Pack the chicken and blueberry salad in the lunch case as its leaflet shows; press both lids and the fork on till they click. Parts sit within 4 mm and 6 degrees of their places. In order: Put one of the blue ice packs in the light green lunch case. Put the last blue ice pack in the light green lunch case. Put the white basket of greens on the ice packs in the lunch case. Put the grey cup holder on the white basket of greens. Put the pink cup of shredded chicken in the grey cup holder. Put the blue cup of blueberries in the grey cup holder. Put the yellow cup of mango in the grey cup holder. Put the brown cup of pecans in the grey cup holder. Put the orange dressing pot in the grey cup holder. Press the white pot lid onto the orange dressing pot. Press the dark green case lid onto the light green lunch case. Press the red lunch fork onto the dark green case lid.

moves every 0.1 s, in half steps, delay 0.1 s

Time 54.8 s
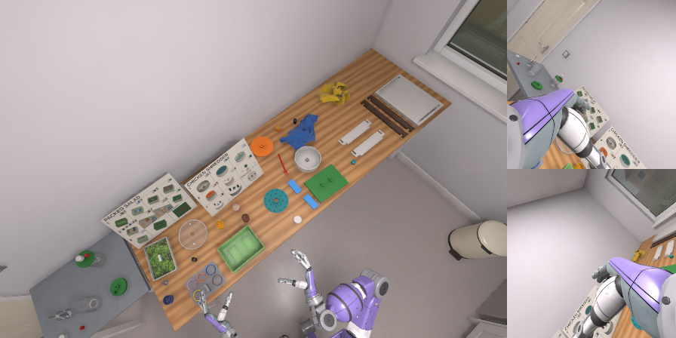C566 R511760259412507547545482587096t515488623i521606624m504606625r487607622e601794244 L439777234504512599600503496096t515512623i521394624m504394625r487393622e415822156

hold
R500496500 L500496500e504502506
R500486498e492498506 L500486498e514514522
R500474498e486494508 L502474498e524514532
R502464500e488482506 L502464500e528504534
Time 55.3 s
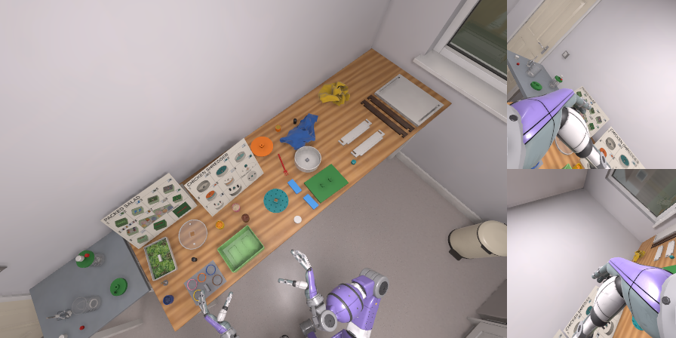C566 R511758259412507547545482587096t515488623i521606624m504606625r487607622e601794245 L439775233504512599600503496096t515512623i521394624m504394625r487393622e416823158

R502454498e490472502 L500454500e530492532
R500444498502500500500e488466502 L500444500e532482534
R500442498e488462500 L500442500502500500500e530476530
R500450500e494462498 L500450500e526476520
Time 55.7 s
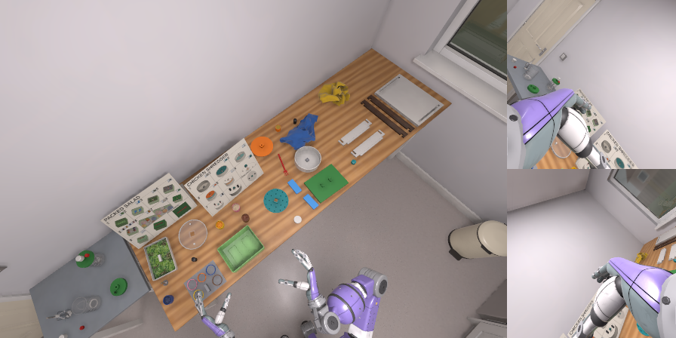C566 R511747259412506547545481587096t515488623i521606624m504606625r487607622e598788245 L439763233504511599600503495096t515512623i521394624m504394625r487393622e423822165

R500456500e498464498 L500456498e522474514
R500458500e498464498 L500458498e520472512
R502456498e498464496 L502456500e522472514
R502454498500500502500e498462496 L502454500e524470512
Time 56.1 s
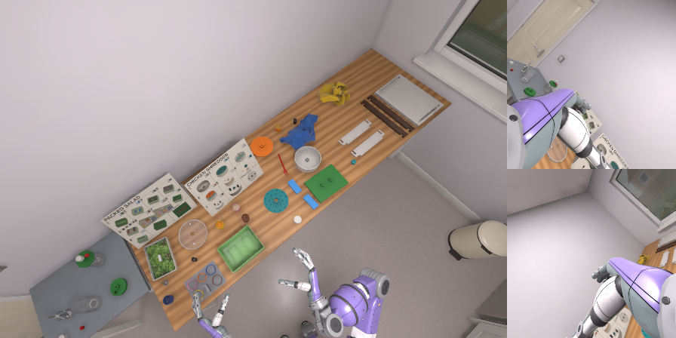C566 R511737259412507547545481587096t515488623i521606624m504606625r487607622e597780245 L439754233504511599600503495096t515512623i521394624m504394625r487393622e428816169

R502456500e500460496 L500456500e522470508
R500454500e500458494 L500454500500498502500e524468508
R500454498e500458494 L500454500e526468508
R500456498e502460492 L500456498e528470506
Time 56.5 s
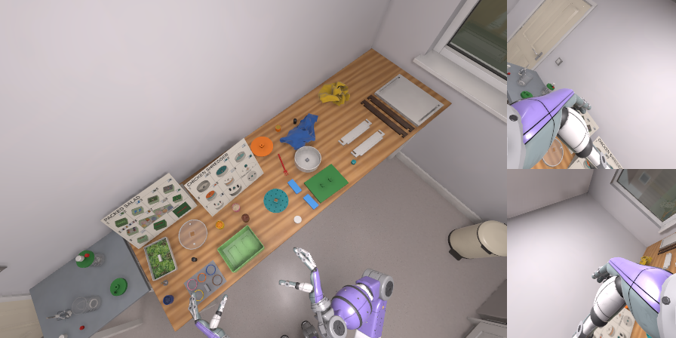C566 R512727258412506547545481587096t515488623i521606624m504606625r487607622e597771244 L439743233504511599600504496096t515512623i521394624m504394625r487393622e433809172

R500458500e502460492 L500458500e530472504
R498458502e502460490 L500458500e536474506
R498466502e504464490 L500466502e540480504
R498478504e508472488 L498478504500500498500e542488498
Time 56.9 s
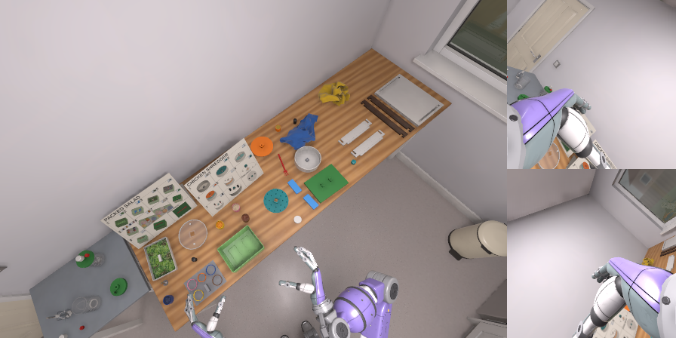C566 R511717258412506547545481587096t515488623i521606624m504606625r487607622e597762242 L439734233504511599600504496096t515512623i521394624m504394625r487393622e439802173

R498492506498500498500e504488492 L498492506e542500502
R496502506 L498502504498500498500e534508510
L498506504
hold
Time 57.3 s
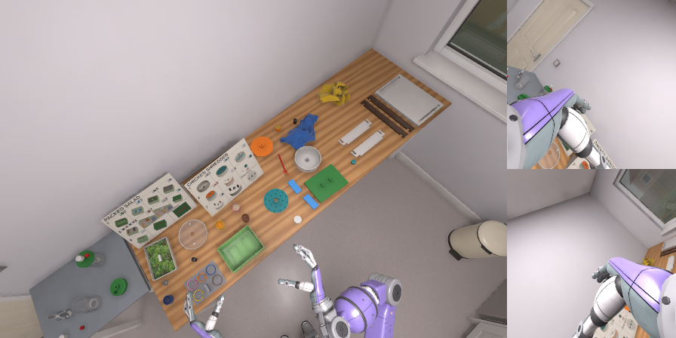C566 R511717260412507547545482587096t515488623i521606624m504606625r487607622e598759241 L438734234504512599600503496096t515512623i521394624m504394625r487393622e448802173

hold
hold
hold
R498500500
R492506498498496498500
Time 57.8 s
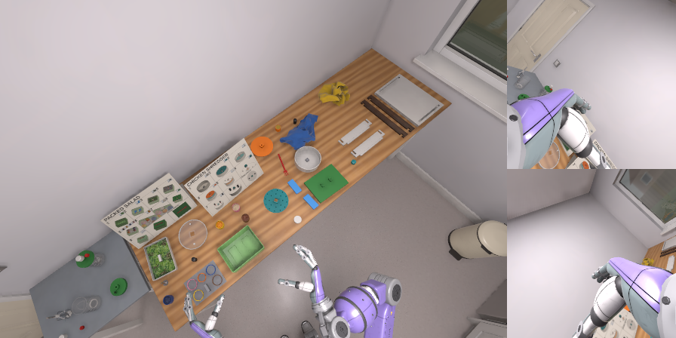C566 R511716259412507547545482587096t515488623i521606624m504606625r487607622e598759241 L438733234504512599600503496096t515512623i521394624m504394625r487393622e448802174

R484512496494490496500
R478516494490486496500
R472520490488480494500
R466526486486476494500
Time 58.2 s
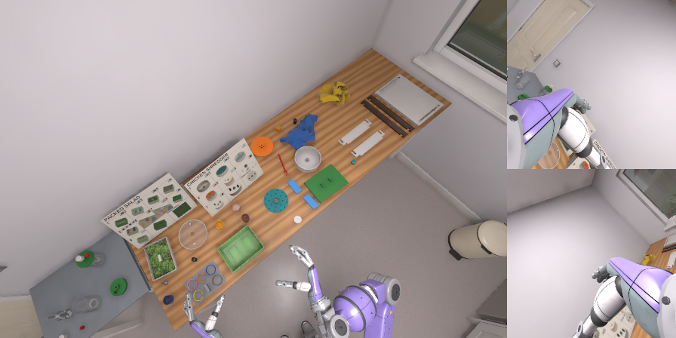C566 R508719258409511541539485591096t515488623i521606624m504606625r487607622e597760241 L439733234504512599600503496096t515512623i521394624m504394625r487393622e448802174

R460530482484472494500
R456534476480468494500e500510502
R454534468478464494500e502504500
R454532458474458498500e500508500
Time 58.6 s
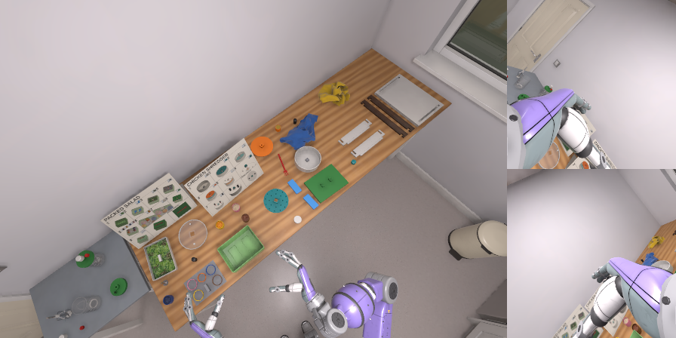C566 R499726254404519520519495598096t515488623i521606624m504606625r487607622e596762242 L438733234504512599600503496096t515512623i521394624m504394625r487393622e448802174

R452528446472452502500e498516502
R457518438470450506500e496516502
R459506428466444512500e494518502
R467488422464442518500e492522504
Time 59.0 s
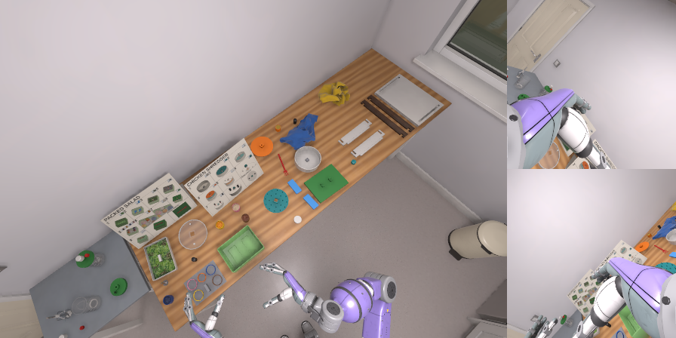C566 R489732241403519483486515598096t515488623i521606624m504606625r487607622e596765242 L439733234504512599600503496096t515512623i521394624m504394625r487393622e448802174

R477466418460440528500e490522504
R489442424454442538500e490522502
R505420438450444546500e488526502
R520404464444450552500e488528502
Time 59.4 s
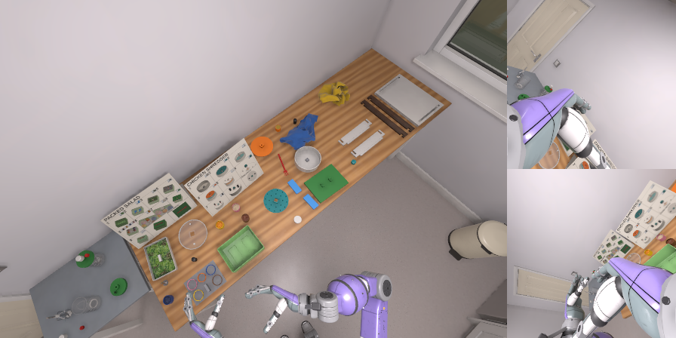C566 R484724223419489442443534574096t515488623i521606624m504606625r487607622e594769243 L438733234504512599600503496096t515512623i521394624m504394625r487393622e448802174

R534396498438458557500e488530502
R550386534429468561500e488532502
R559394577421478563500e486534500
R563412619413486561500e486534500
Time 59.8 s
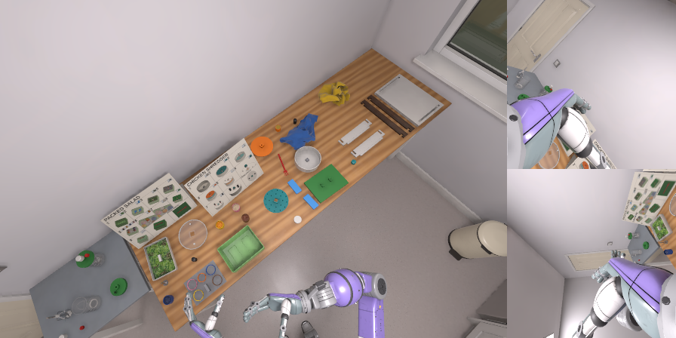C566 R492700221454435439411529536096t515488623i521606624m504606625r487607622e591775243 L438733234504512599600503496096t515512623i521394624m504394625r487393622e448802174

R565442657408496555500e486534498
R560484687402506547500e486536498
R556526702398512541500e486534496
R544576708392518531500e486534496
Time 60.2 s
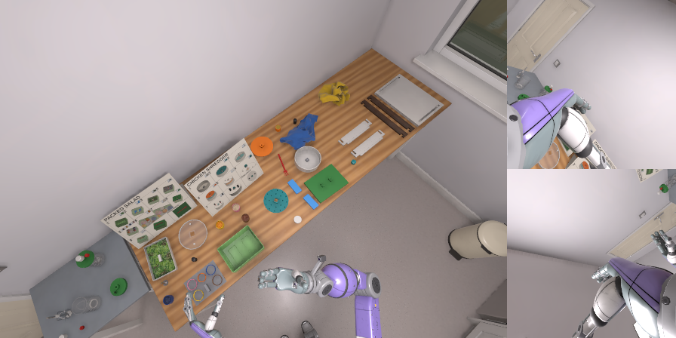C566 R507686254491401495402508520096t515488623i521606624m504606625r487607622e588782243 L438733234504512599600503496096t515512623i521394624m504394625r487393622e448802174

R536618696392520519500e488532494
R534664684388520507500e492532492
R545690662390522499500e498530492
R561712641390522493500e506528492
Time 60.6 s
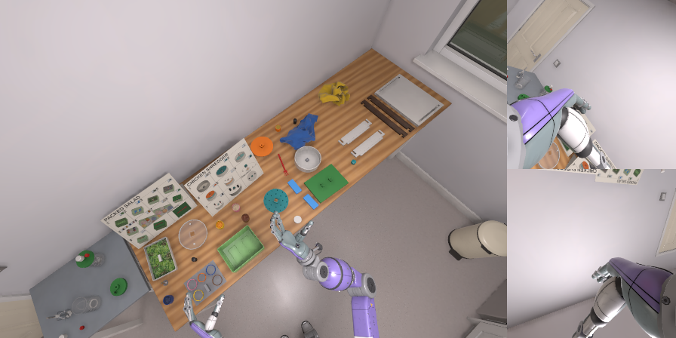C566 R516710299510426567405512527096t515488623i521606624m504606625r487607622e586789241 L438733234504512599600503496096t515512623i521394624m504394625r487393622e448802174

R583714613394520489500e516522490
R601710585398516487500e526518490
R608698551404510489500e530514488
R606686521410504493500e532514488
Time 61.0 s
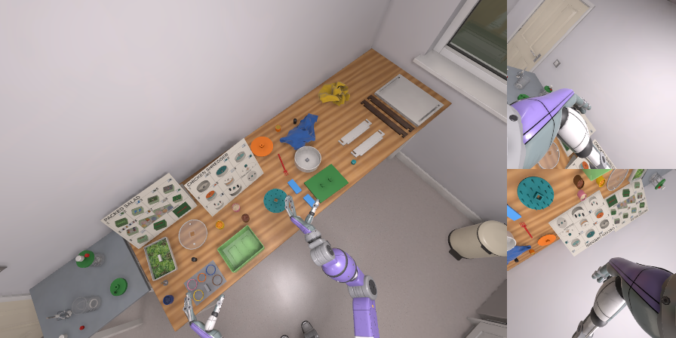C566 R533757325519491598410539521096t515488623i521606624m504606625r487607622e590795239 L438733234504512599600503496096t515512623i521394624m504394625r487393622e448802174

R596662495416498499500e534508488
R582644475424492503500e532508488
R574622461430490507500
R564602455438490509500
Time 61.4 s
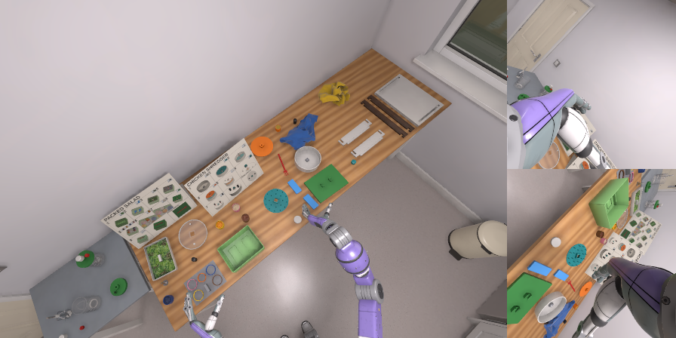C566 R554796324518549585412546492096t515488623i521606624m504606625r487607622e598798236 L438733234504512599600503496096t515512623i521394624m504394625r487393622e448802174

R556588450444488512500
R550568450452488516500
R544552452458490518500e528500488
R540540454464492518500e526498490
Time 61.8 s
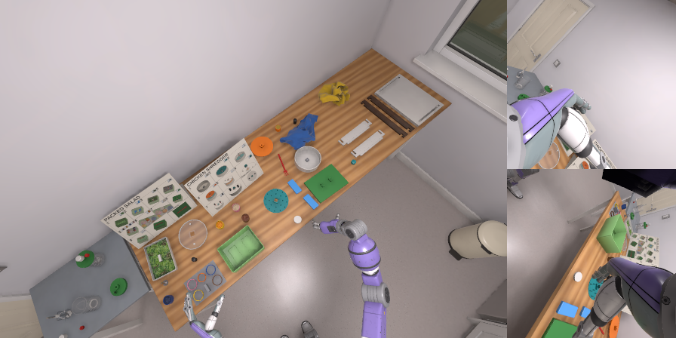C566 R566816313505581559410530467096t515488623i521606624m504606625r487607622e604799233 L438733234504512599600503496096t515512623i521394624m504394625r487393622e448802174

R532528460470492516500e520498492
R528520464474494514500e516498492
R522514472480494512500e512498494
R518508478486496510500
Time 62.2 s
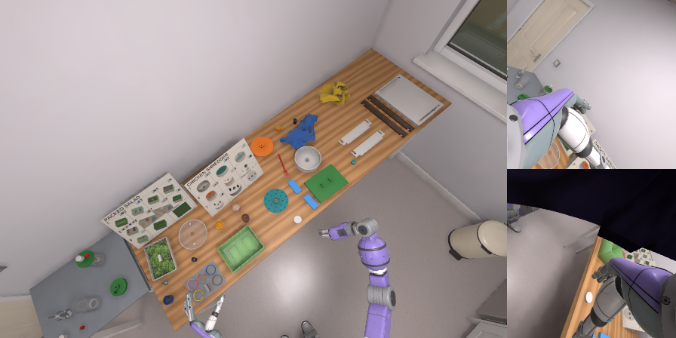C566 R573823303492592539410510457096t515488623i521606624m504606625r487607622e609799231 L439733234504512599600503496096t515512623i521394624m504394625r487393622e448802174

R512506484490496508500
R508502490494498506500
hold
R502500498
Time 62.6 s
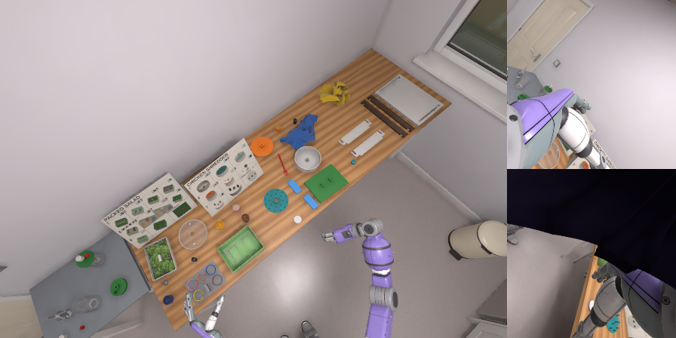C566 R575825299484594531411500454096t515488623i521606624m504606625r487607622e610799230 L439733234504512599600503496096t515512623i521394624m504394625r487393622e448802174

hold
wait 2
B503499501
B510496503
B521493506
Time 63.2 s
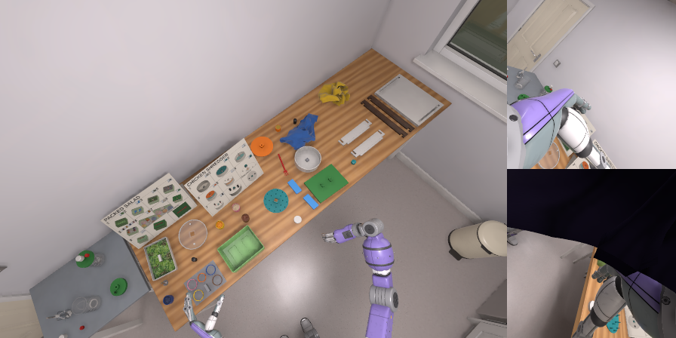C566 R576824299484594531411500454096t515488623i521606624m504606625r487607622e611799231 L438733234504512599600503496096t515512623i521394624m504394625r487393622e448802175

B533489509
B543486512
B551483514
B557481515
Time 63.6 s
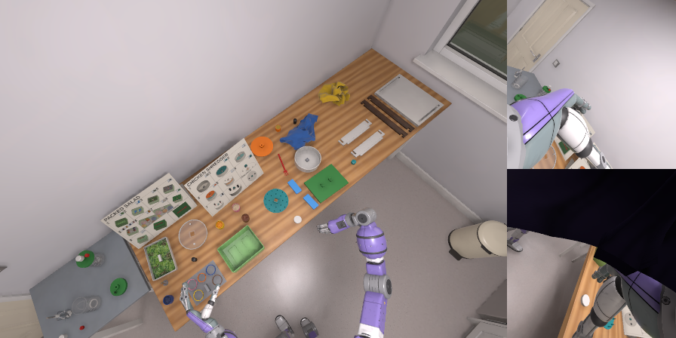C566 R569824313484594531412500452096t515488623i521606624m504606625r487607622e605799246 L433733244501512599600503498096t515512623i521394624m504394625r487393622e444802186

B560480516
B562480517
B561481517
B560481517
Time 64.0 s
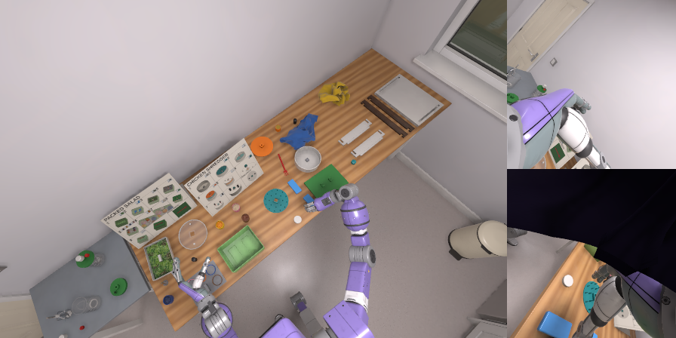C566 R554825341482594529415500448096t515488623i521606624m504606625r487607622e594799275 L422733266497512599600503503096t515512623i521394624m504394625r487393622e436802207

B553483515
B546485513
B537487510
B528490508
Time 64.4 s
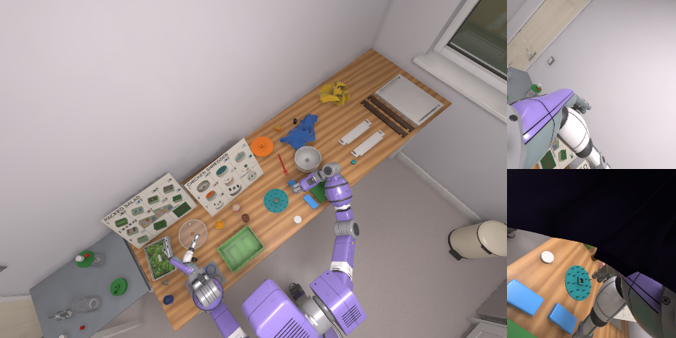C566 R539825366481594528417500444096t515488623i521606624m504606625r487607622e582799302 L410733285492512599600503508096t515512623i521394624m504394625r487393622e427802226

B517494505
hold
hold
hold
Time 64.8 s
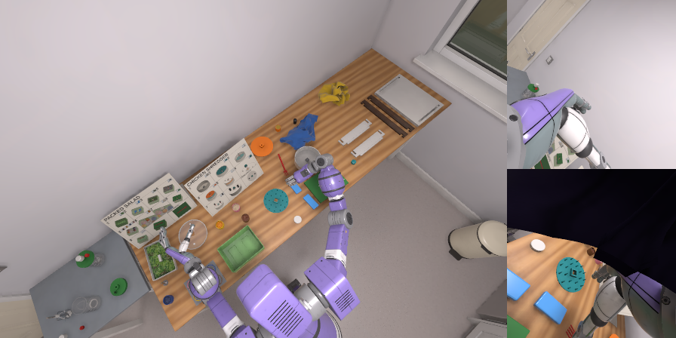C566 R533825375481594528418500443096t515488623i521606624m504606625r487607622e578799311 L406733292490512599600503509096t515512623i521394624m504394625r487393622e424802233

R500500500
hold
hold
hold
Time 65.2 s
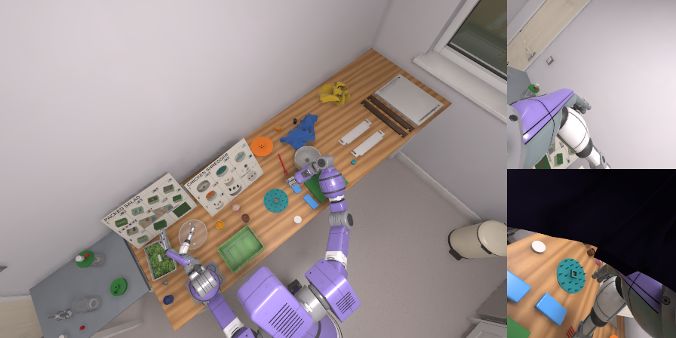C566 R534825374480594528418500443096t515488623i521606624m504606625r487607622e578799310 L407733291490512599600503509096t515512623i521394624m504394625r487393622e424802233

hold
hold
hold
hold
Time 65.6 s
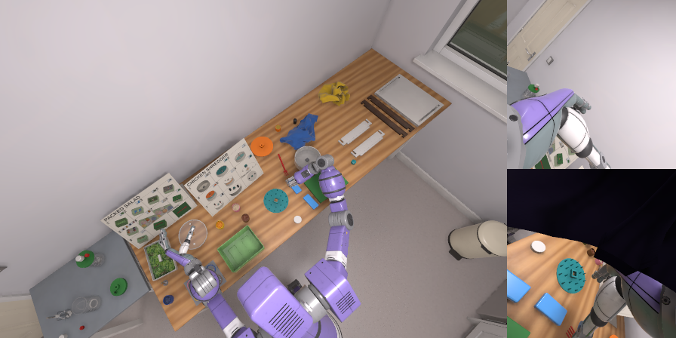C566 R534825374480594528418500443096t515488623i521606624m504606625r487607622e578799311 L407733291490512599600503509096t515512623i521394624m504394625r487393622e424802233

Ri499500500m500490500r500496501
Ri497500500m500466493r500476499
Ri495500500m501445471r501442481
Ri495500500m502451457r502441455
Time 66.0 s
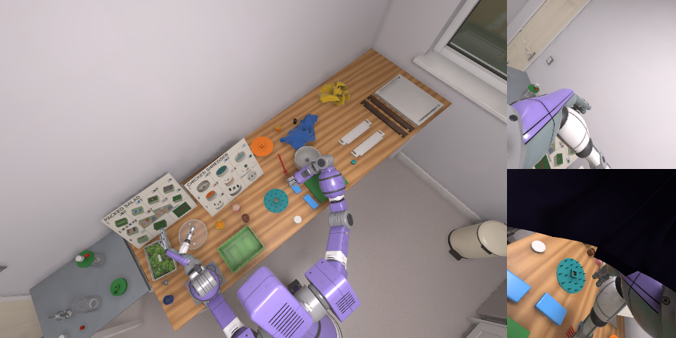C566 R534825374480594528418500443091t515488623i519606624m504582622r487590622e578799311 L407733291490512599600503509096t515512623i521394624m504394625r487393622e424802233

Rm502473462r503462450
Rm501492480
Rm500498493r501499489
Rm500500495r500500495
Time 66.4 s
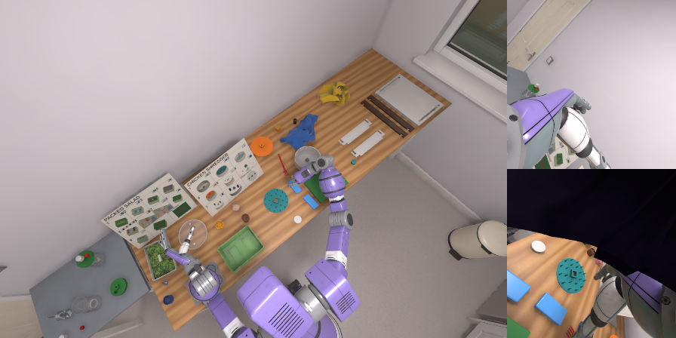C566 R534825374480594528418500443072t515488623i515605624m506543579r490539571e578799311 L407733291490512599600503509096t515512623i521394624m504394625r487393622e424802233

Rm500500496r500501496
hold
hold
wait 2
R500518502t500504501i500490502
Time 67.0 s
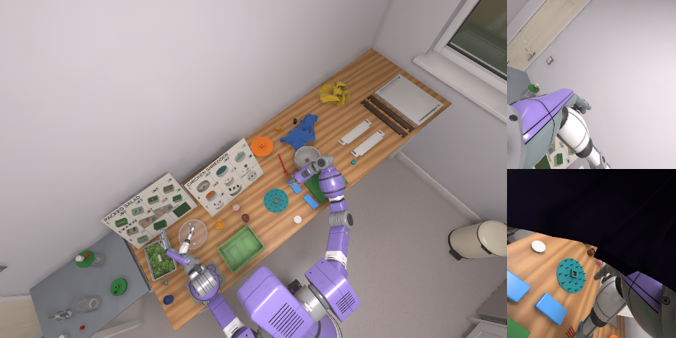C566 R534825374480594528418500443072t515488623i515605624m506543575r490540566e578799311 L407733291490512599600503509096t515512623i521394624m504394625r487393622e424802233

R498540502t500510502i500484502
R496562504t500511501i500484501
R494574506t500513500i500489500
R494582506t500510500i500496500
